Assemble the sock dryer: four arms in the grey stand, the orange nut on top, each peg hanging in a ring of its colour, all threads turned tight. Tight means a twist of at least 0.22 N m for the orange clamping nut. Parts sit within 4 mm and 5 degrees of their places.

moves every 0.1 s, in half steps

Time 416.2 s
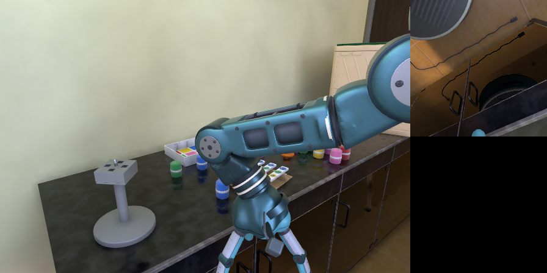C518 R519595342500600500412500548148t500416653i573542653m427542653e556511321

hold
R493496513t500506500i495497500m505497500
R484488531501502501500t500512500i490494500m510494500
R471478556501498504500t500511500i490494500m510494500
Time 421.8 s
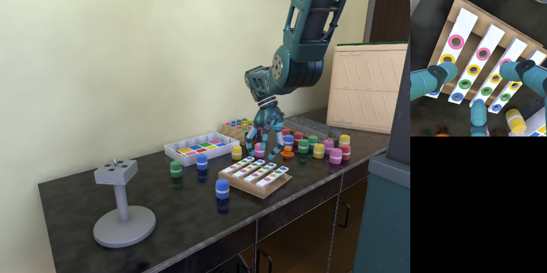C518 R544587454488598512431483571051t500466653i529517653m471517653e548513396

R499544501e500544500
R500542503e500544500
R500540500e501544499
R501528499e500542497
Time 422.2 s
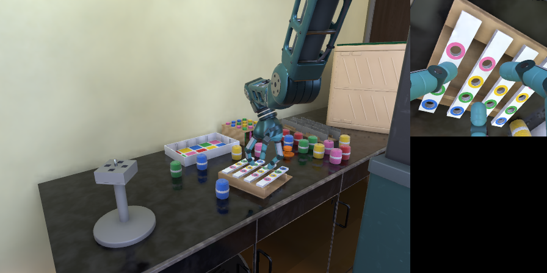C518 R544595455488598512431483571051t500466653i529517653m471517653e548522396

Re500526497
hold
hold
hold
hold
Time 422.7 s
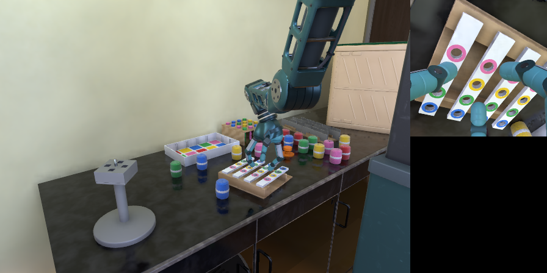C518 R544596454488598512431483571051t500466653i529517653m471517653e548525395

R511514500500498500500
R523528500
R530536498500496500500
R528536497500496500500
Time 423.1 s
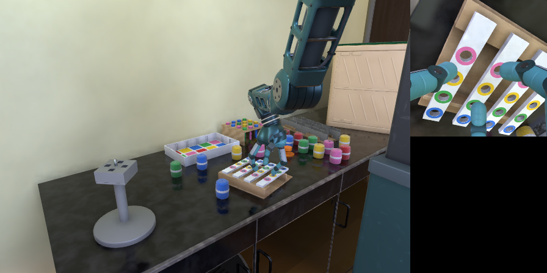C518 R548601454488598512430483569051t500466653i529517653m471517653e549525396

R518536498
R506532500
R500526500
R499520499
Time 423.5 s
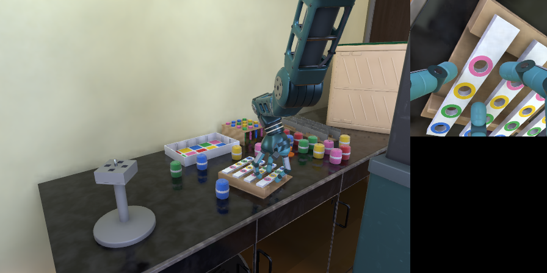C518 R550608454487598512429483569051t500466653i529517653m471517653e550524398

hold
hold
hold
Rt500506500i495497500m505497500
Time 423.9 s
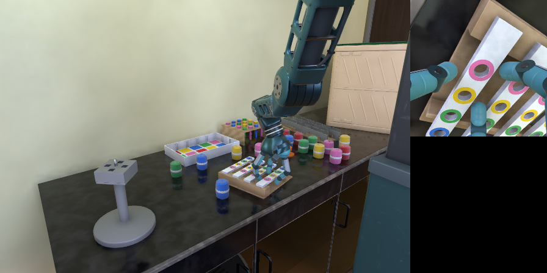C518 R550609454487598512429483569051t500466653i529517653m471517653e550524398

Rt500512500i490494500m510494500
Rt500512500i490494500m510494500
Rt500504498i495497498m505497498
Rt500506497i493496496m507496496
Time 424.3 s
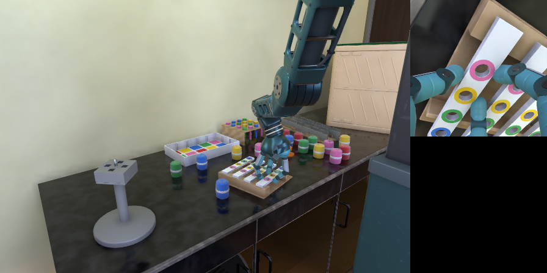C518 R550609454488598512429483569035t500473653i522513652m478513653e550524398

R500502500t500509496i490494495m510494495
Ri492495496m508495496
Rt500511496i493496497m508495497
Rt500510496
Ri494496498m507495497
hold
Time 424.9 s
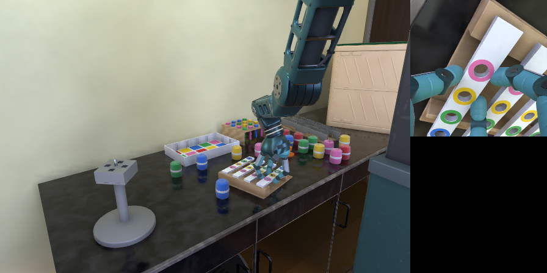C518 R550609454488598512429483569031t500473652i519511651m480511651e550524398

R500488500i495496498m506495498
R500470500503498500500i495496498m506495498
R500454500507498501500i495495497m506495497
R500444500513498501500i495495498m506494497
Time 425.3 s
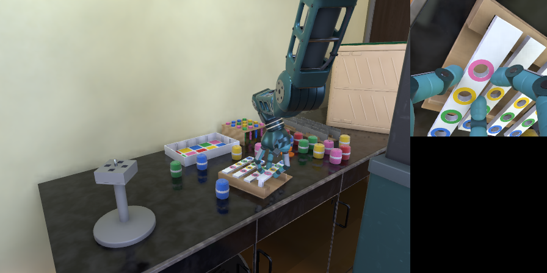C518 R550602454487598515429480567031t500473652i519511651m480511651e550526394

R503440506523510505500i495495498m506494497
R507440515537530511500t500511496i496495498m505494497
R510446524543552516500i496495497m505494497
R510454527539570521500i496495497m505494497
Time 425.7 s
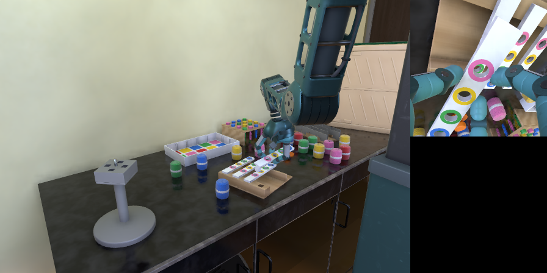C518 R552590458488590543450457576031t500473652i519511651m481511651e552530382

R509462528529580525500i496494498m505494498
R508470527520582528500i496494498m505494497
R507472524513584529500i496494498m504493497
R507474524508586532500i496494498m504493497
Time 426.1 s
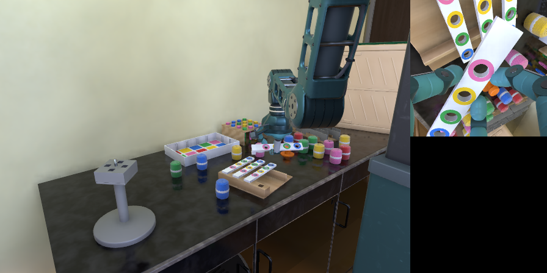C518 R554583464503581558510442581031t500473652i519511651m481511651e553531379

R507472524501584534500i497494498m504493498
R507472524495584534500i497494498m504493498
R506472525488584533500i497494498m504493498
R508474527479582533500i497494498m504493497
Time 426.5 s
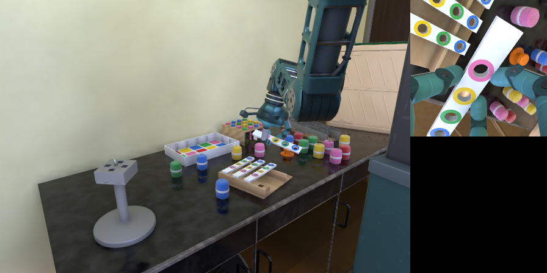C518 R555577469516586548567455559031t500473652i519511651m480511651e554529385

R509472528472580529500i497494498m504493497
R509468528467580526500i497494498m504493498
R510466530464580520500i498494498m503493498
R512466531463582515500i498494498m503493498
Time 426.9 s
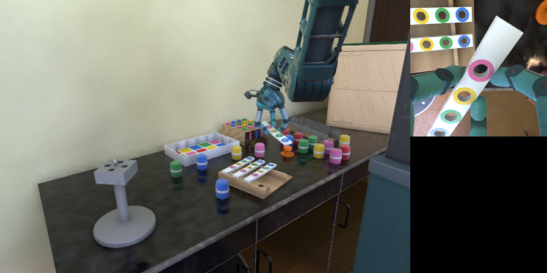C518 R558571474519597515596479517031t500473652i519511651m480511651e557522401

R509466531472584512500i498494499m503493498
R510466530485588507500i498494499m503492498
R510466530493590502500i498493499m503492498
R510464530497590500500i498493498m503492498
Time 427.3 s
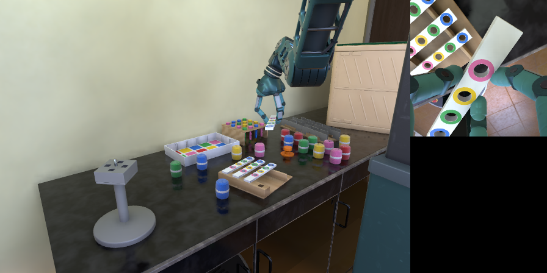C518 R560564480516598492589482458031t500473652i519511651m480511651e559515412

R512462531500590500500i498493498m503492498
R513460532501588501500i498493498m503492498
R512462534503578500500i498493498m503492498
R510466530500562500500i498493498m503492498
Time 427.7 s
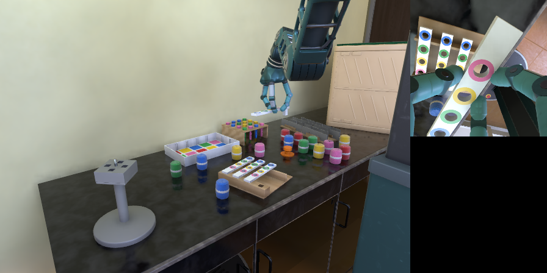C518 R563556487508599485550483415031t500473652i519511651m480511652e559512416

R505474521500540500500i498493498m503492498
R503488508500518500500i498493498m503492497
R500498500501504499500i498493498m503492497
Ri498493498m503492497
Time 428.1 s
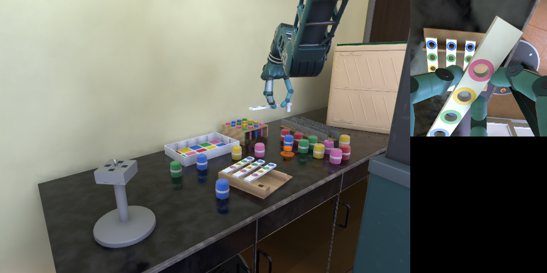C518 R563553489507599485539483409031t500473652i519511651m481511651e559509418

Rt500512496i498493498m503493498
Ri498493498m503493498 B500500504
Ri498493498m503493498 B499500515
Ri498493498m503493498 B498500531
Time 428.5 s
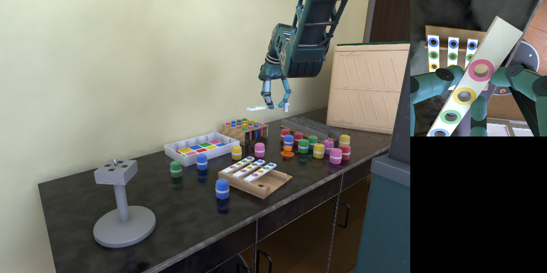C518 R560554488507599485541483410031t500473653i519511651m480511651e558510418

R497500500i498493498m503493498 B498500547
R496498499i498493498m503493498 B497500559
Ri498493498m503493498 B496500568
R497500500i498493498m503493498 B496500573
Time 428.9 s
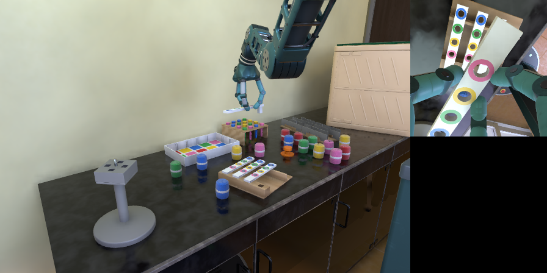C518 R534554485510599486556483419031t500473653i519511651m480511651e546510415

R499500499i498493498m503493498 B496500573
Ri498493498m503493498 B496500569
Rt500512495i498493498m503493498 B496500561
Ri498493498m503493498 B497500550
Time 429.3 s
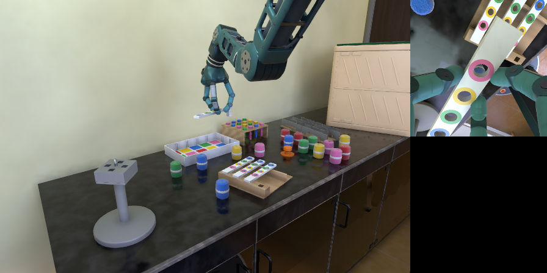C518 R507554475512599489571483432031t500473653i519511651m480511651e533510409

Ri498493498m503493498 B498500536
R503500503i498493498m503493498 B499500520
R503500503i498493498m503493498 B500500509
R504500501i498493498m503493498 B498500512
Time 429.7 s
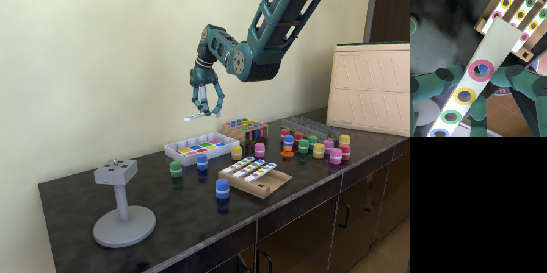C518 R500554472513599489575483436031t500473652i519511651m480511651e528510406

Ri498493498m503493498 B496500525
R499498499i498493498m503493498 B494500541
Ri498493498m503493498 B492499554
R497498497i498493499m503493498 B490499564
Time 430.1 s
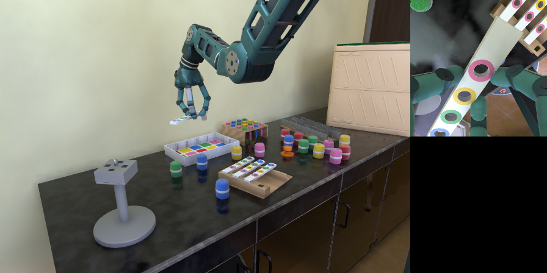C518 R486553461514599491582483446031t500473652i519511651m480511651e523510401

Ri498493499m503493498 B489499570
R500500497i498493498m503493498 B488499574
Ri498493498m503493498 B488499577
Ri498493498m503493498 B488499576
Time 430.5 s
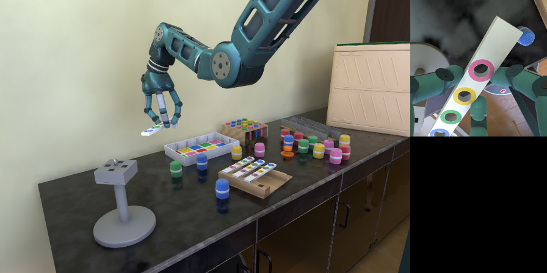C518 R466554438516599494592483465031t500473652i519511651m480511651e515510388

Ri498493498m503493498 B489499572
Ri498493498m503493498 B490499565
Ri498493498m503493498 B491499555
R500500503i498493498m503493498 B493500544
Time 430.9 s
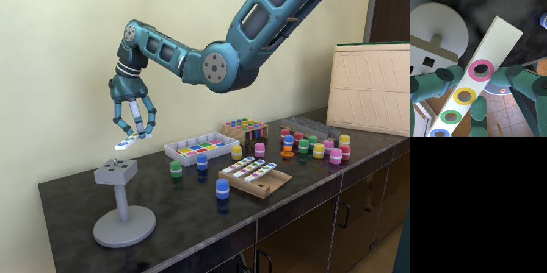C518 R452554416517599497597483482031t500473652i519511651m480511651e510510375

R501500504i498493498m503493498 B495500531
Ri498493498m503493498 B498500517
R500500503i498493498m503493498
R500500503i498493498m503493498
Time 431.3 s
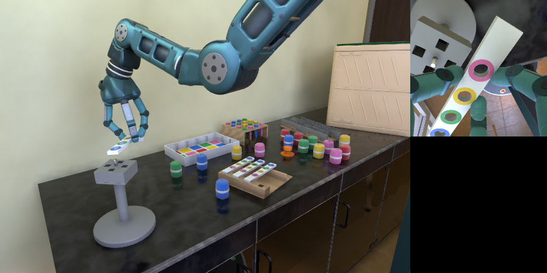C518 R450553411517599498598483487031t500473652i519511651m480511651e509510371

Ri498493498m503493498
Ri498493498m503493498
Ri498493498m503493498
Ri498493498m503493498
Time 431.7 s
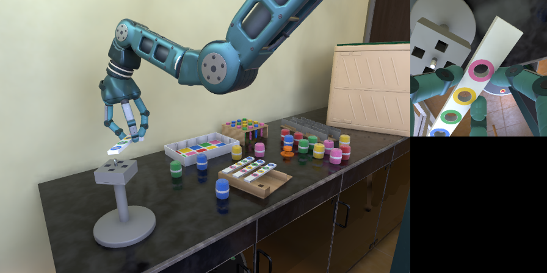C518 R450553412517599498598483487031t500473652i519511651m480511651e509510371

Ri498493498m503493498
Ri498493498m503493498
Ri498493498m503493498
Ri498493498m503493498
R503496500i498493498m503493498
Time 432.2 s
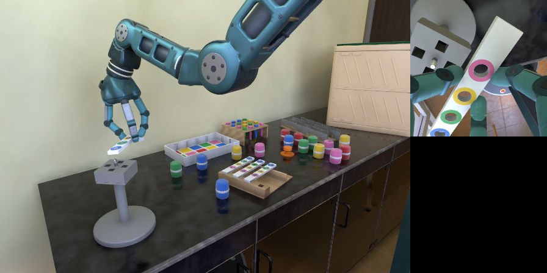C518 R450553412517599498598483487031t500473652i519511651m480511651e509510371

R511486505500502500500i498493498m503493498
R519474510500504500500i498493498m503493498
R520472511499506499500i498493498m503493498
R517476511i498493498m503493498
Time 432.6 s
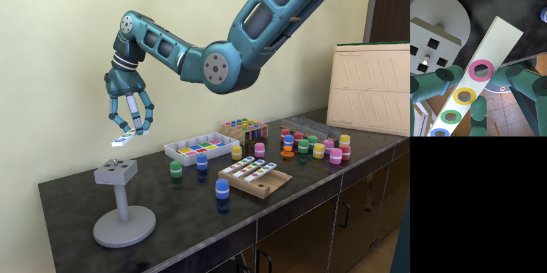C518 R454549413517599497597483484031t500473652i519511651m480511651e510510372

R513482510500502500500i498493498m503493498
R510488504500502500500i498493498m503493498
R504494501i498493498m503493498
Ri498493498m503493498
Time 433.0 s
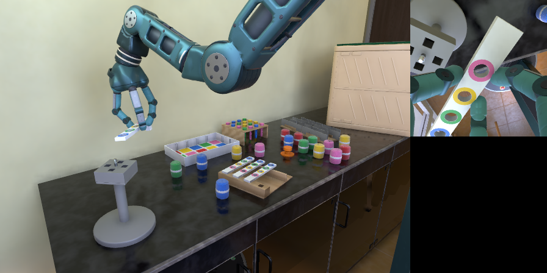C518 R455547414517599497597483483031t500473652i519511651m480511651e510510373

R500498500i498493498m503493498
Ri498493498m503493498
R499500496i498493498m503493498
R488502480i498493498m503493498
R475506459500498503500i498493498m503493498
R459510433502500507500i498493498m503493498
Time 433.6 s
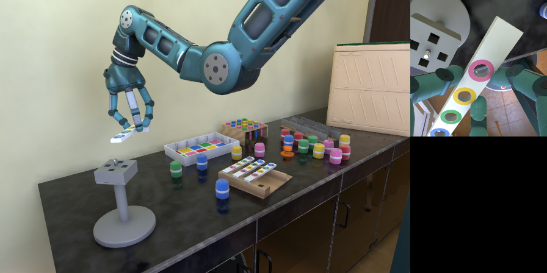C518 R453547410516599497597484483031t500473652i519511651m480511651e509510371

R450514413503502508500i498493499m503493498
R446520406502504510500i498493499m503493498
R449526412502504510500i498493498m503493498
R458534429502502507500i498493498m503493498
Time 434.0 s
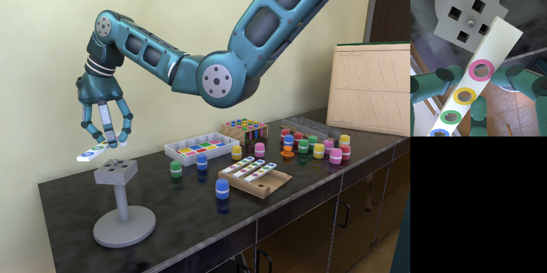C518 R441551392510600498598490481031t500473652i519511652m480511651e508514361

R469536451500500506500i498493498m503493498
R483538472i498493498m503493498
R491534486i498493498m503493498
R497528494501498501500i498493498m503493498
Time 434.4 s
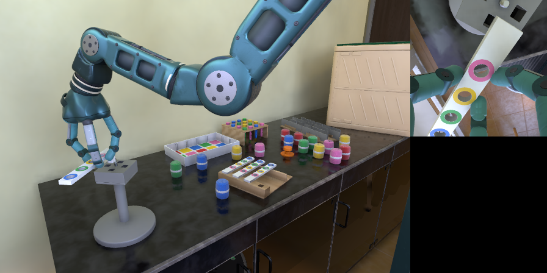C518 R436559385507600498598492481031t500473652i519511651m480511651e508516357

R500520497i498493498m503493498
R500516500i498493498m503493498
R500514500i498493498m503493498
R500512500i498493498m503493498
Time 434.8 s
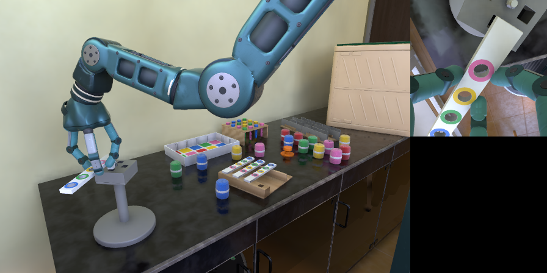C518 R436563385507600499598493482031t500473652i519511651m480511651e509516356

R500512500i498493498m503493498
R500512500i498493498m503493498
R500510500i498493498m503493498
R501506499i498493498m503492497
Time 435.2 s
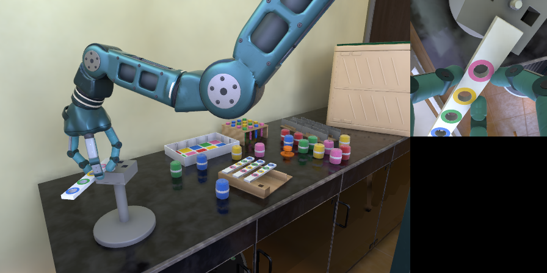C518 R436565385507600499598493482031t500473652i519511651m480511651e509517356

Ri498493498m503492497
Ri499493499m503492498
R500500500i499493499m503493498
Ri499493499m503493498
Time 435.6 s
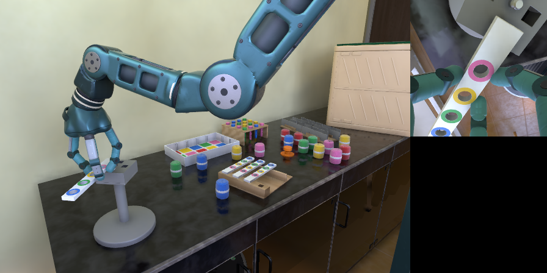C518 R436565385507600499598493482031t500473652i519511651m480512651e509517356

Ri498493498m503492497
R501504501494502500500i498493498m503492498
R501510501490502499500i498493498m503492498
R501514501492502500500i499493499m503492498
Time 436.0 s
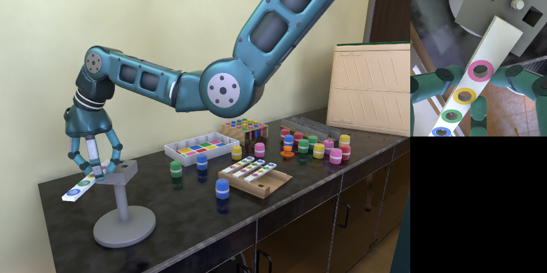C518 R436566385507600496598492481031t500473652i519511651m480512652e509516357

R501514501494502500500i499494499m503492498
R501516501i499494499m503492498
R501514501i499494499m503492498
R503510500i499494498m503492497
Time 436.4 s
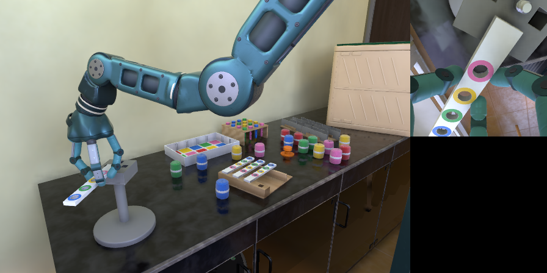C518 R436570385507600493598492481031t500473652i519511651m480511652e509516357

Ri499494498m503492497
Ri500494499m503492497
Ri500494499m503492497
Rt500509497i500496500m503495499
Rt500503499i500498500m501498500
Rt500499500i501500500m499500500
Rt500499500
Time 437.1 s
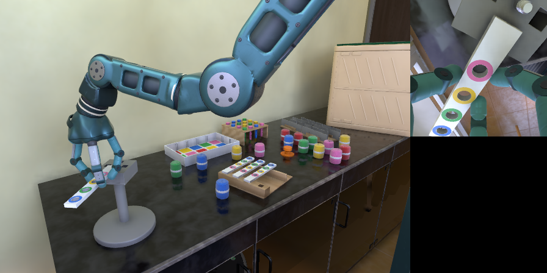C518 R437570385507600493598492481033t500471653i519511651m480512652e509516357

Rt500499500i502501500m498501500
Rt500499500i503502500m497501500
Rt500495499i507504500m493504500
Rt500494499i508504501m493504500
Rt500496499i507504501
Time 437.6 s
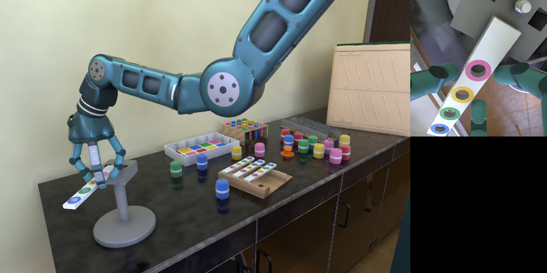C518 R437570385507600493598492480046t500466652i525514651m474515652e509516357

Rt500499500m497502500
R499496499t500501501
R500480500i501501501
R501462501500496500500t500502500i499500500m501499500
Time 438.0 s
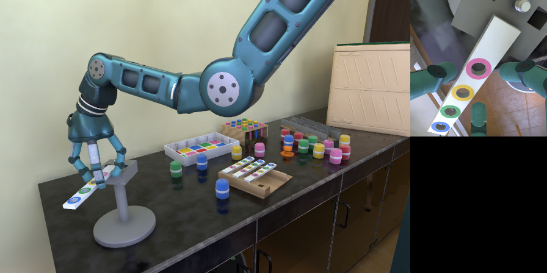C518 R437569385507600493598492481051t500465653i529517652m471517652e509516357

R510448504503480506500t500503499i497499500m503499500
R518444504506464508500t500506498i493496498m507496498
R523450505507458510500t500501500i499499500m501500500
R521460507507462510500i502501501m498501501
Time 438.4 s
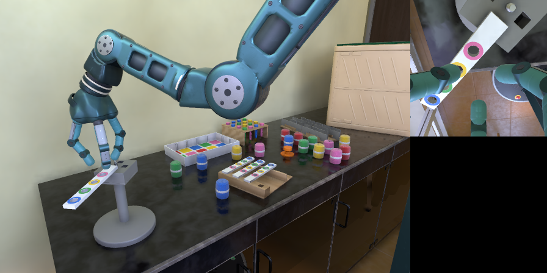C518 R439558386502600498600498501042t500470651i525514651m475514651e512518358

R513478504503476506500
hold
hold
R500500500
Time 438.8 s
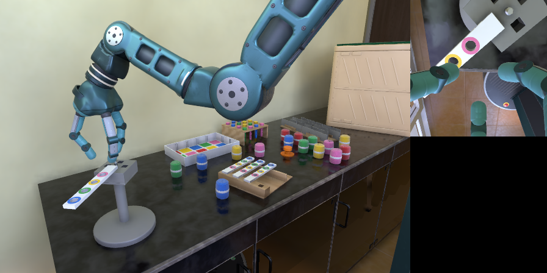C518 R441555386500600500599500512048t500468652i528516653m472516652e513518359

hold
hold
B500500494
B500500485
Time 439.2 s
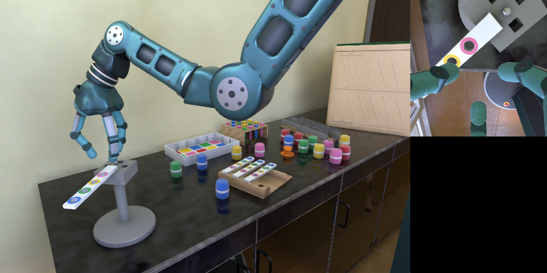C518 R442555388500600500599500511048t500468652i528516653m472516652e513518359

B500500473
R500500503 B500500462
B500500452
R501500504 B500500443
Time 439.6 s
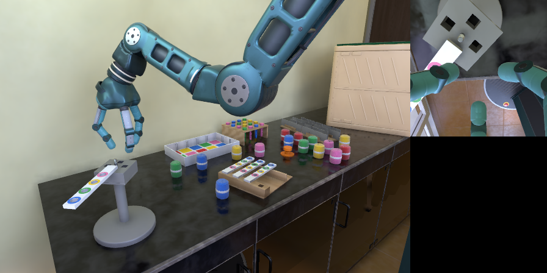C518 R449555403500600500600500499048t500468652i528516653m472516652e516518365

B500500436
B500500429
B500500424
B500500421
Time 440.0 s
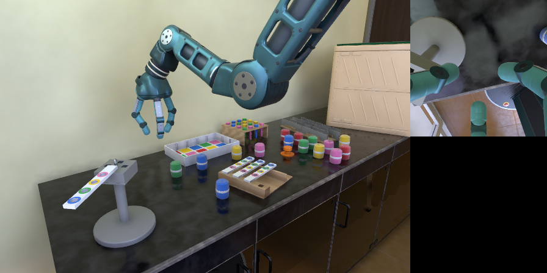C518 R466555428500600500598500478048t500468652i528516653m472516652e524518376

B500500418
B500500417
B500500418
B500500421
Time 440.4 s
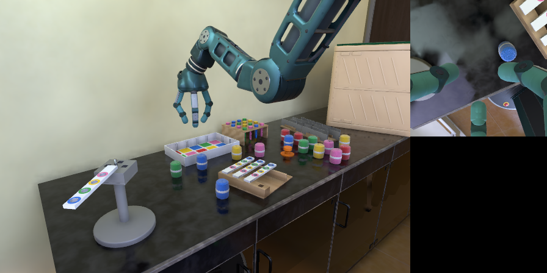C518 R492555452500600500590500455048t500468652i528516653m472516652e536518387

B500500425
B500500431
R500500500501500499500 B500500437
B500500445
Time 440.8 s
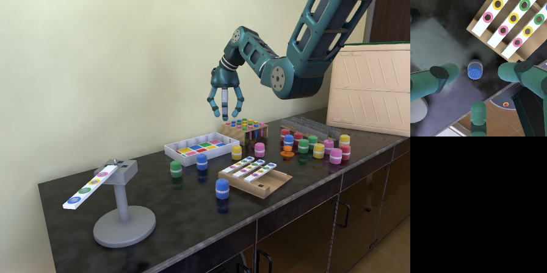C518 R517555466500600500579500439048t500468652i528516653m472516652e547518394

R499500499 B500500454
B500500464
B500500475
B500500486
